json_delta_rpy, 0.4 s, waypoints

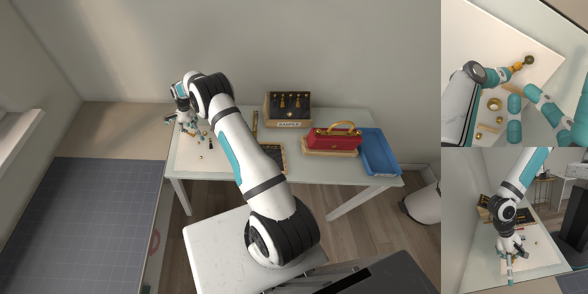R 728 86 60, 0 0 -100, 68 -73 0, 24, tips 0 -20 147, 112 -36 129, 12 16 147, -12 16 146, -111 -36 131. Camera 11 163 924, 52 -19 -83, -34 -94 0

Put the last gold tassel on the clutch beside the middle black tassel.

{"arm": {"position": {"x": -1.3, "y": -0.9, "z": -40.4}, "thumb": {"thumb_x": 0.0, "thumb_y": -0.1, "thumb_z": 0.0}, "index": {"index_x": 0.1, "index_y": 0.0, "index_z": -0.1}, "middle": {"middle_x": 0.1, "middle_y": 0.1, "middle_z": -1.1}, "ring": {"ring_x": -0.1, "ring_y": 0.1, "ring_z": 0.0}, "little": {"little_x": -3.2, "little_y": -1.0, "little_z": -3.3}}}
